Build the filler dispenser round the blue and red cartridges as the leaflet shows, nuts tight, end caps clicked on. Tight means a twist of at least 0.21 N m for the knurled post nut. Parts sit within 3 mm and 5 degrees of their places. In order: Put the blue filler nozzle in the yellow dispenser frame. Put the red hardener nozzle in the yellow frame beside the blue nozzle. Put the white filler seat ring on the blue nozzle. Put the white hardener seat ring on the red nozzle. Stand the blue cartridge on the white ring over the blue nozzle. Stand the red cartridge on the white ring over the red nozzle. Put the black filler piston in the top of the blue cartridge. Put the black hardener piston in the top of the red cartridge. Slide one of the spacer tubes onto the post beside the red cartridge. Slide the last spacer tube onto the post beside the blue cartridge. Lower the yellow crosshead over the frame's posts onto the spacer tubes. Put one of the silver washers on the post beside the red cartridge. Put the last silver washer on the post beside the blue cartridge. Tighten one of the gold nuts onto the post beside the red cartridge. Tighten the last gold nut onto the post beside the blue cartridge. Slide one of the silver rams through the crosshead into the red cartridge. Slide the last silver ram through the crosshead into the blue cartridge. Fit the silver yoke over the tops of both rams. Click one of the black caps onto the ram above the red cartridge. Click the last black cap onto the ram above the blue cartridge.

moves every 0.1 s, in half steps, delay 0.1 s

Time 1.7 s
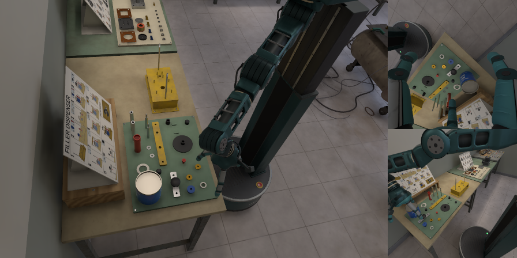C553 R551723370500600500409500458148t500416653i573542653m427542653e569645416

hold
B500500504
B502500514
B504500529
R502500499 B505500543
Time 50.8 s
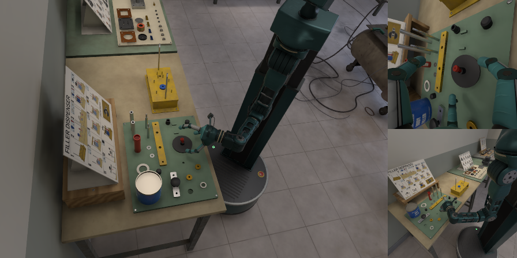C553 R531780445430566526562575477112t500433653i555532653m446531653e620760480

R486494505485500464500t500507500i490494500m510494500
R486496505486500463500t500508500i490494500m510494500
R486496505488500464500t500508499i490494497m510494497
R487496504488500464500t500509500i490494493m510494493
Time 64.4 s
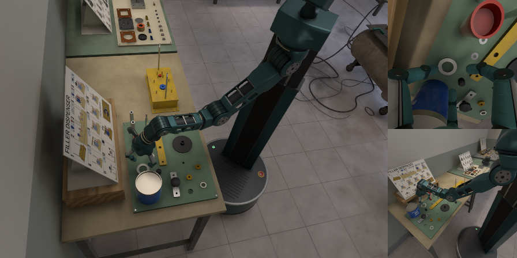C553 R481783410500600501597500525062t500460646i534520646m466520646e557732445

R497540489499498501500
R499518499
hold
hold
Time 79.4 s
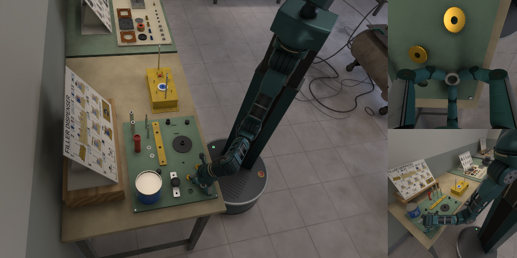C553 R550800392500600500597500475027t500478636i519511637m482511637e599754444

Rt500501500i499500500m501500500
Rt500501499i497498498m503498498
Rt500502497i495497496m505497496
Rt500502498
R496492504
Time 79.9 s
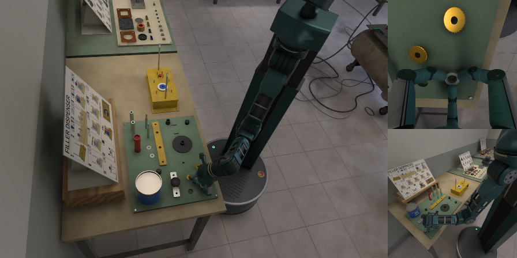C553 R550800392500600500597500475024t500479636i517510636m483510636e599754444

R490476510500502500500i496498498m504498498
R473462524500506500500
R450460546500512500500
R432462565500516500500
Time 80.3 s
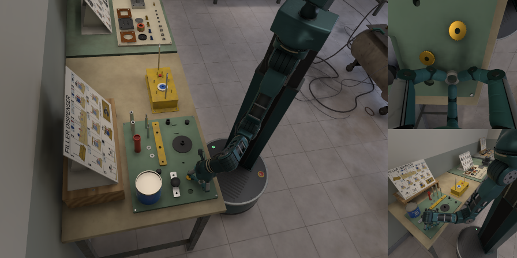C553 R547795395500600500596500473024t500479636i517510636m483510636e598754444

R424464574500518500500
R422466578500516500500
R425468581500516500500
R426468585501516501500
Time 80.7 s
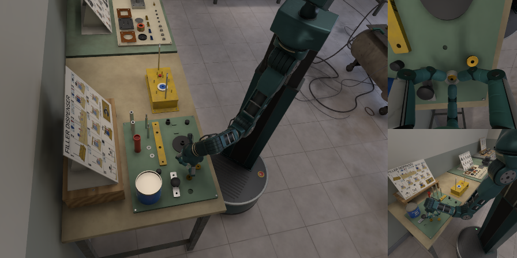C553 R531787410500600499592499461024t500479636i517510636m483510636e592753447

R429468585501516501500
R429468585503514500500
R431468587500514500500
R432468588500514500500
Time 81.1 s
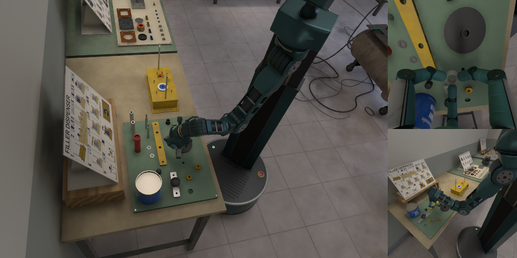C553 R517781428500600500587500452024t500479636i517510636m483510636e583752451

R433468589501512501500
R436466592501510501500
R439468592501510501500i496497497
R440472594501510501500
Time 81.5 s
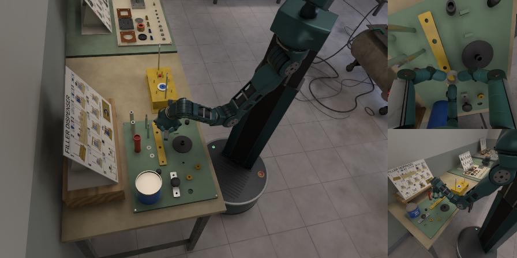C553 R503774447500600499583500444024t500479636i517510636m483510636e574748456

R440478597500510500500
R442482598500508500500
R445484601501506501500
R446484602501506501500
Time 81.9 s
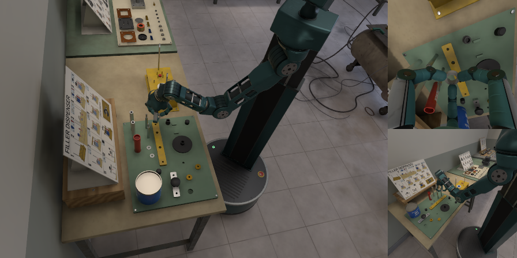C553 R491770466501600500579499439024t500479636i517510636m483510636e564743464

R449484602501506501500
R453484604501506501500
R457486605501506501500
R463486608
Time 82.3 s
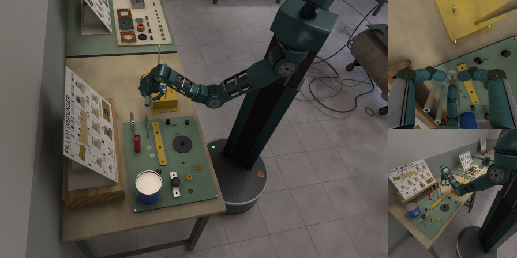C553 R481767488501600500577500436024t500479636i517510636m483510636e555737473

R466486611500504500500
R471486611500506500500
R478484613501506501500
R491484612501506501500
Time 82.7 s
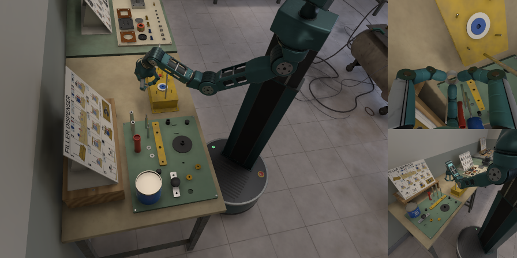C553 R474764511501600500575499433024t500479636i517510636m483510636e549728485

R504484613501506501500
R519486612500506503500
R536488607500508503500
R552498591500508500500
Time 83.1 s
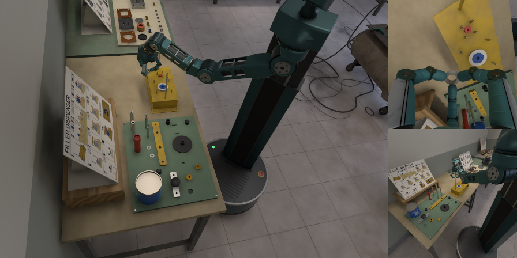C553 R476761534500600500572499430024t500479636i517510636m483510636e547721497

R562510570500506500500
R557534548503504500500
R545562529503504500500
R528572515i497497498m504497497
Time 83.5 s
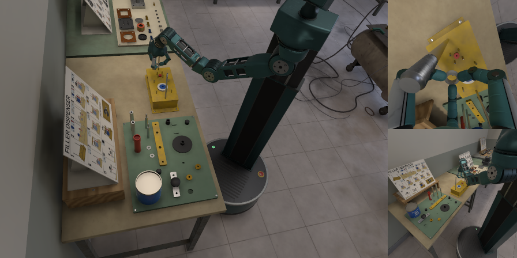C553 R487765547500600500569500427023t500478636i517510636m483510636e554726504

R514564506
R504540501
R503520500
hold
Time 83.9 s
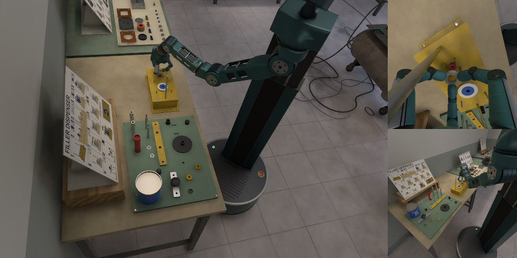C553 R490776549500600501568500427024t500478636i517510636m483510636e558731504

hold
hold
R503508506
R505516511499500501500
R507518510i497497498m504497497
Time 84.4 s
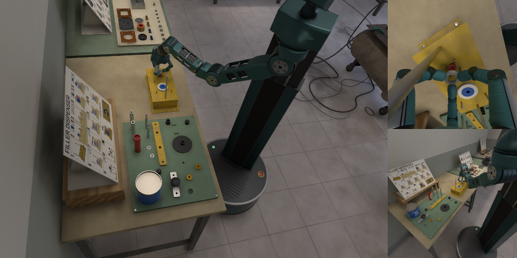C553 R490777549500600501568500427023t500478636i517510636m483510636e559732504

R503512506i497497498m504497497
R500510500501500501500i497497498m504497497
R500510500i497497498m504497497
Ri497497498m504496497
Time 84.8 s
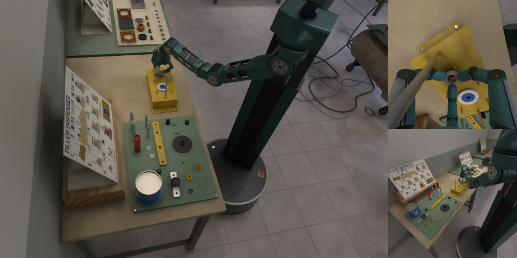C553 R491780550500600500568500427024t500478636i517510636m483510636e560732504

Ri497497498m503496497
R500500500i497497498m503496497
Ri497497498m503496497
Rt500501499i498497498m503497498
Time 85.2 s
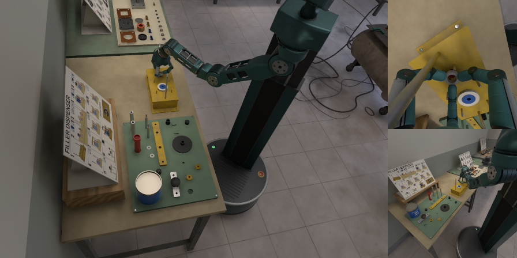C553 R491781550499600500568501427024t500478636i517510636m483510636e560733504

Rt500501500i499499500m501499500
Rt500499500i501500500m499500500
Rt500498500i501501500m499501500
Rt500497500i502501500m498501500
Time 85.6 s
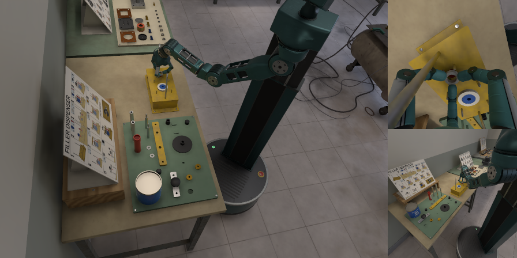C553 R491781550499600501568501427024t500478636i517510636m483510636e560733504

Rt500494500i506503500m494504500
Ri506503500m494504500
Rt500495501
Rt500498500
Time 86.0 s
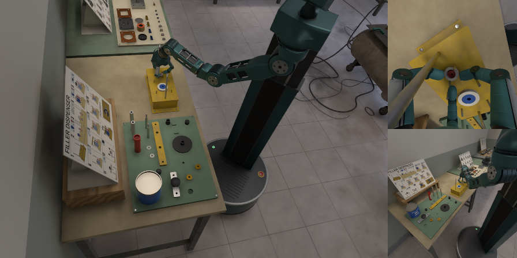C553 R491781550499600501568501427035t500473636i522512636m479512636e560733504

Rt500500501
Rt500501500
hold
R500496500
R500486500
R500474500
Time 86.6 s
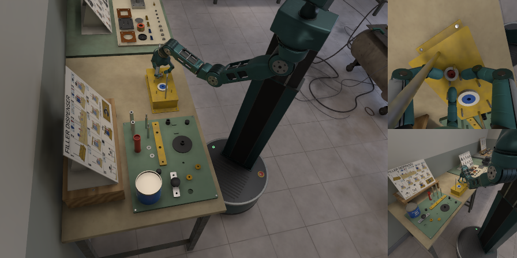C553 R491781550499600500568501427039t500472636i524514636m476514636e560733504

R500478500
R500490500
hold
hold
